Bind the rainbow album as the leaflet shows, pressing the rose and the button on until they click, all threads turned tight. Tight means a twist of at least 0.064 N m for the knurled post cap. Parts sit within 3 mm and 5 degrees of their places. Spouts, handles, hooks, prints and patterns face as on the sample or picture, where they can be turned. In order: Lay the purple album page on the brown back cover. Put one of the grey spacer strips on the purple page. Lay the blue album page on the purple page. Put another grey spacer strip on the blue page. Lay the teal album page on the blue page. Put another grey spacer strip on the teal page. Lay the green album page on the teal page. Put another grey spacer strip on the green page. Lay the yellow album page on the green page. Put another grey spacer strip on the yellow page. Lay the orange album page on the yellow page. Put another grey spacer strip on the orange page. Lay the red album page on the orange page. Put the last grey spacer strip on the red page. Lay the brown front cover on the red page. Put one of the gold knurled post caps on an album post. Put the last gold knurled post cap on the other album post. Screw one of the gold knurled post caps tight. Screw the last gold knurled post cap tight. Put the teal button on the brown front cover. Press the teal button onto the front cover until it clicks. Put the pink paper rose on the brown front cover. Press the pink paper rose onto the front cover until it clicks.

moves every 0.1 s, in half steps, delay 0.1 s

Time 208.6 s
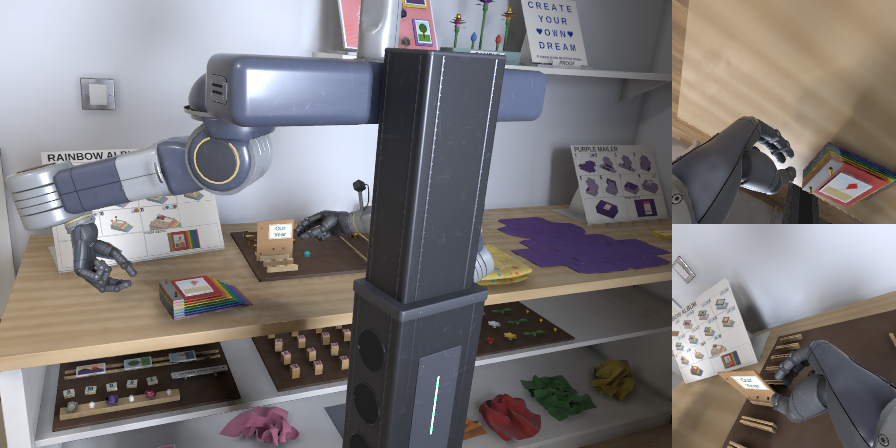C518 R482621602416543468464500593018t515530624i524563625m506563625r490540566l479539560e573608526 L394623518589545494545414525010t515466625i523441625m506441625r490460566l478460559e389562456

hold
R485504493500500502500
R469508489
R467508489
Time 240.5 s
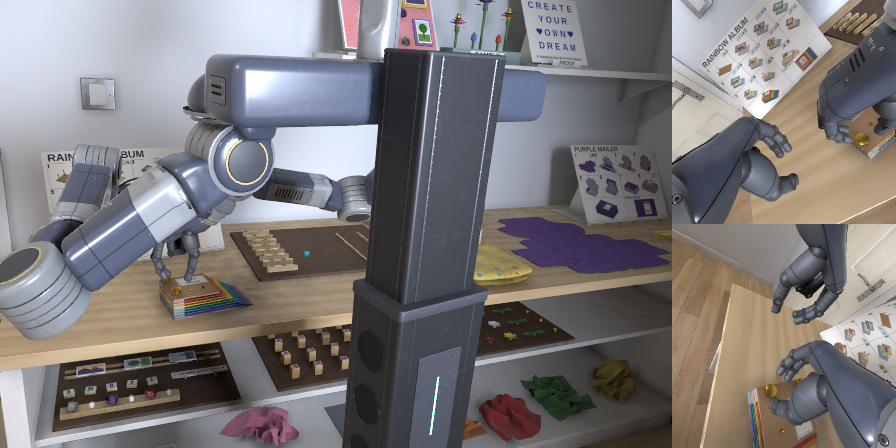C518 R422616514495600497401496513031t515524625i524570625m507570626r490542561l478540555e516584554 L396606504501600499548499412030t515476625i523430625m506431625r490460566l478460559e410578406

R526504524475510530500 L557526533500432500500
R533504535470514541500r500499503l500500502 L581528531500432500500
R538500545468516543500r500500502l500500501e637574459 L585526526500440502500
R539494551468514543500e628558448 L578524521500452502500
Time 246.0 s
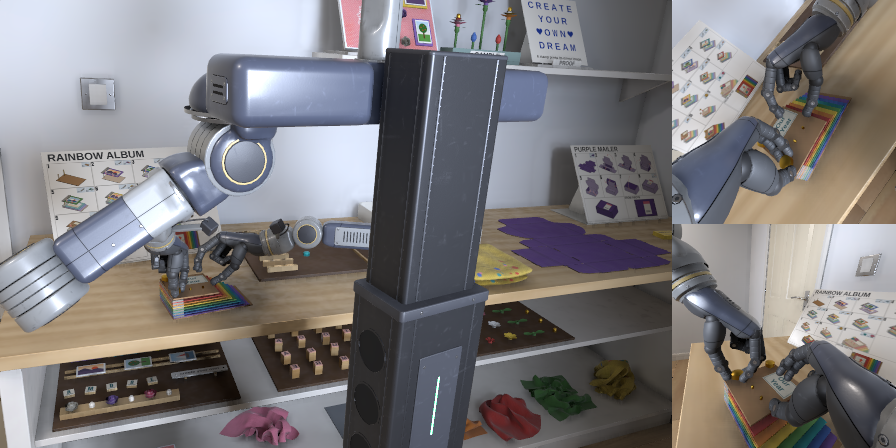C518 R434623531442573465420457542032t515523624i524570625m507571626r490540566l478539559e562604541 L421625513500600499490499401011t516465624i523439625m505439624r490459557l478458552e404573411

Rt492487500 L500498500500564500500t499482493i499508497m500509496r499499499
L500498500502568500500t499481492m500510496
L500498502502570500500t499483494i499507498m500509497r500499499
L502498502500576500500t499480492i498509497m500510496
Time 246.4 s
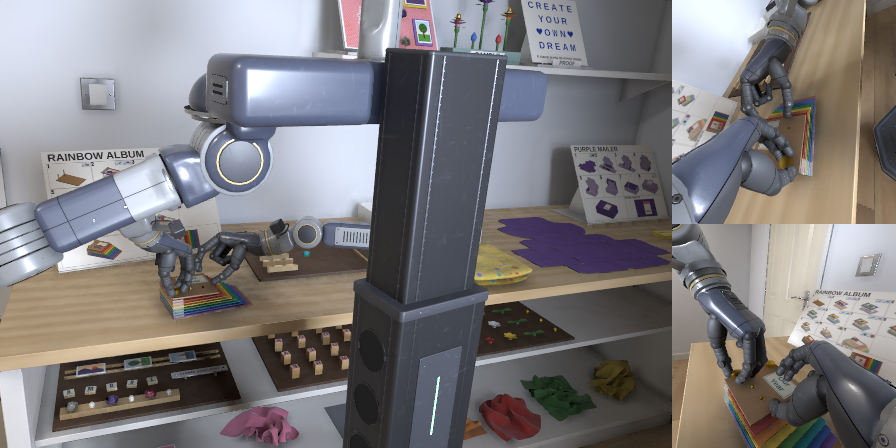C518 R434623531442573465420457542032t515523624i524570625m507571626r490540566l478539559e562604541 L421625513500600500449500414012t516465624i524439624m505438624r490458556l478458551e398566415

L502498500500584500500
L502498502500590500500
Rt492488500 L504498502500596500500t500481493i499508497e472488593
L504498502500600500500
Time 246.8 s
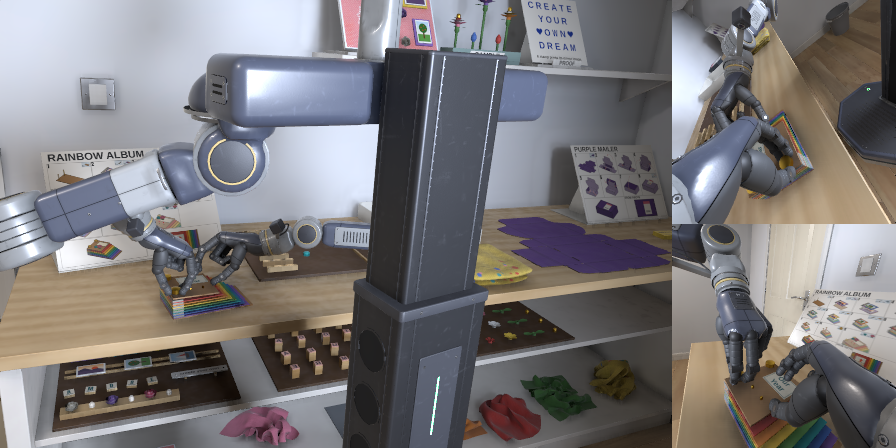C518 R434623531442573465420457542032t515523624i524570625m507571626r490540566l478539559e562604541 L421625513500600500405500469012t515466624i523439624m505438625r490457556l478458551e391565435

Rt493488500 L504498502498604500500e482474610
L504498500498608502500
Rt493489500 L506498499500610502500i499507498m500508496r500499500e502474606
L506498499500610500500t496480492i499506498
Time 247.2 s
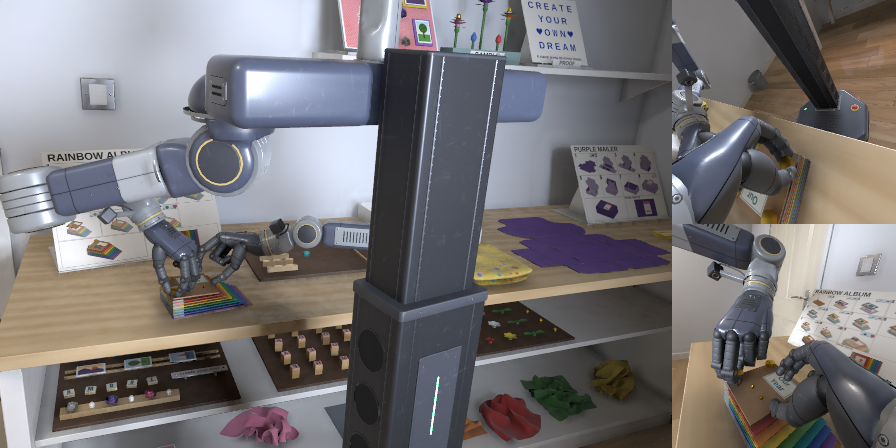C518 R434623531442573465420457542033t515523624i524570625m507571626r490540566l478539559e562604541 L421625513500600500411499546012t519466624i523440624m505439624r490457556l478458551e389560458

L506498501500610500500t492479492i499506498m500509496e511454595
Rt493490501 L506498501500608500500t488482493e512442585
Rt494491501 L508498503500602500500t494485494m500508497e517442575
L508496501498588500500t494489496i500502500m500507498e517450559
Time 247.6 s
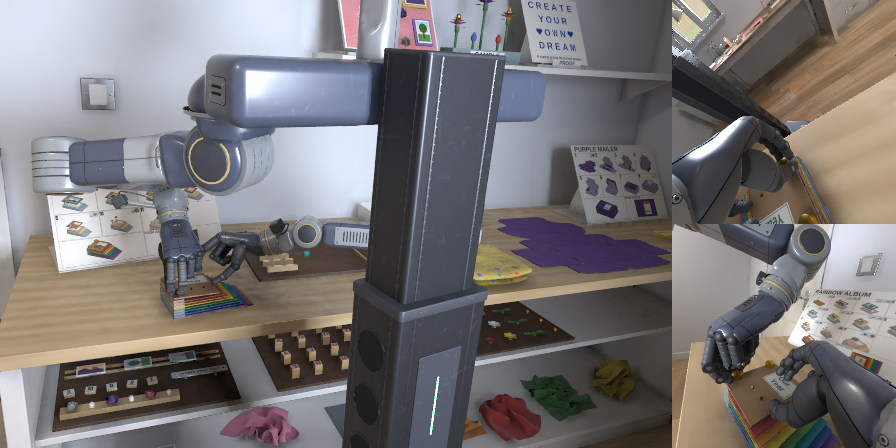C518 R434623531442574465420457542033t514522624i524570625m507571626r490540566l478539559e563604541 L420625513500600500473500596003t523460622i523444623m505439624r490457556l478458551e392549475

Rt494492501 L508496501500568500500t494490496e516466543
L506498499500544500500t493492497
Rt494493501 Lt492495499i500501500m501506498
Rt494493500 Lt492498499i500499500m501505498
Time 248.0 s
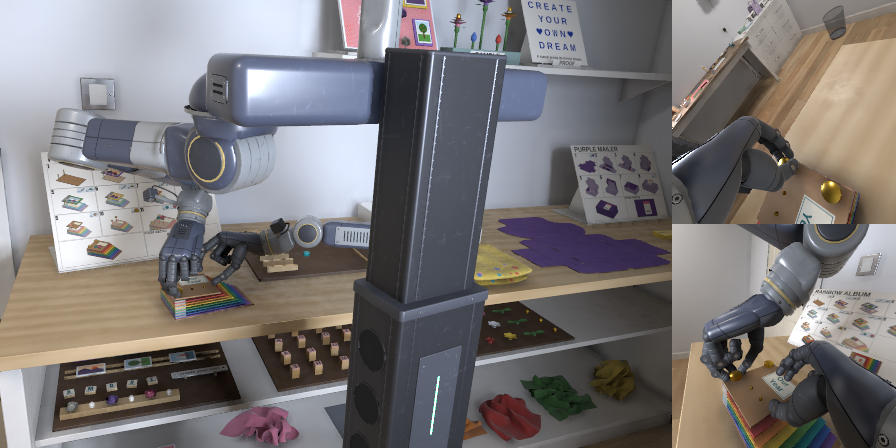C518 R434623531442574465420457542033t515522625i524570625m507571626r490540566l478539559e563604541 L421625513500600500515500599003t524459622i523443624m505438625r490457556l478458551e394545480

Rt494493500 Lt492499500m501504499
Lt492500500i500498501m500503499r500501501l501501501
Rt494494500 Lt497499500i500499500m500502499
L504500498502498502500t501498500i500501500m500501500r500500499l500499500
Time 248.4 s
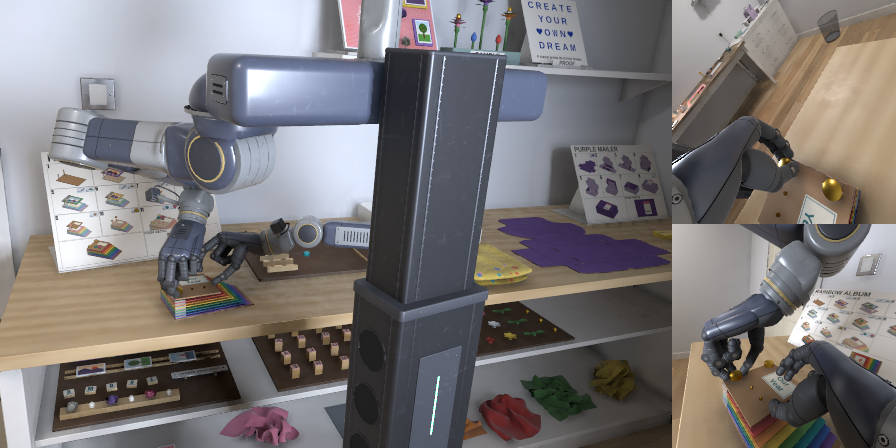C518 R434623531442574465420457542033t515522624i524570625m507571626r490540566l478539559e563604541 L421624513500600500516500599008t522462624i523441624m507438626r490457556l478458551e394544481

L504502498502494502500t501499499i500500499m500499499r500499499l500499499
L504500498500486500500t500501499i500498500m500498500
Rt494494501 L502498498500472500500t499503499i500496500m499496499
Rt494495501 L500496498500452502500t496510501i500491501m499493500r500501502l500501502
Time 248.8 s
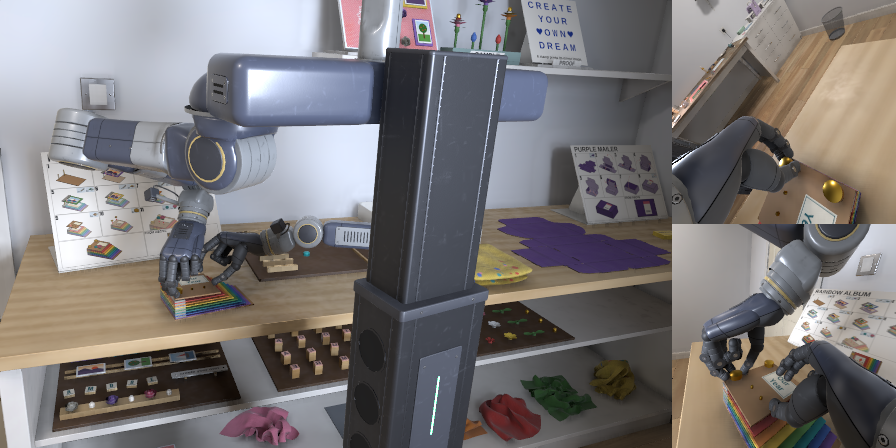C518 R434623531442574465420457542032t515523624i524570625m507571626r490540566l478539559e563604541 L421624513500600500508500600011t525464623i524439624m507435626r490457556l478458551e393546479

L500492498500428502500t493512501i500490501m500495500r500503503e487510469
L500490498502406500500t492510501i500494501m500498500r500502506l501502505e481512449
L498490498502394500500t495505500i500499500r500501504l500501503e477518430
Rt494494500 L498492496500390500500t497501500r500500503l501502504e478518416
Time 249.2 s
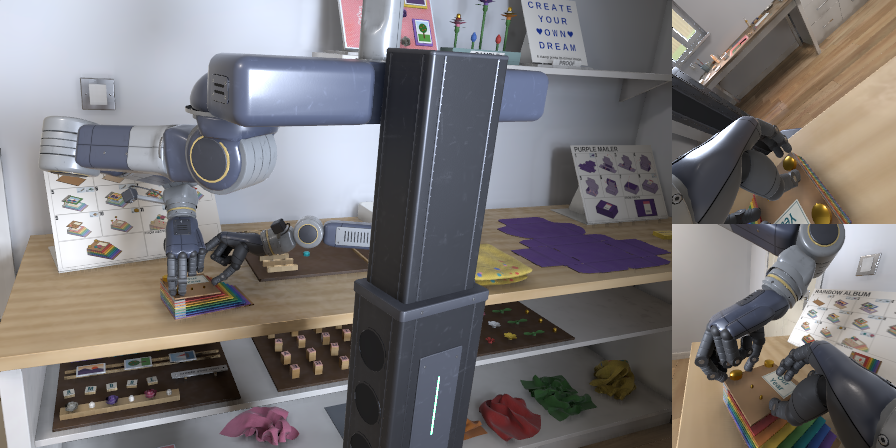C518 R434623531442574465420457542032t515524625i524570625m507571626r490540566l478539559e563604541 L422623513499600500459500591029t518474624i524430625m506430625r490459559l478459553e391547473

L498494496500388500500r500500502l501502503e483518405
L498498498502388500500r500500502l501501503e488514395
L500500498502390500500r500500502
Rt494495500 L502500498500392500500r500500502e504508391
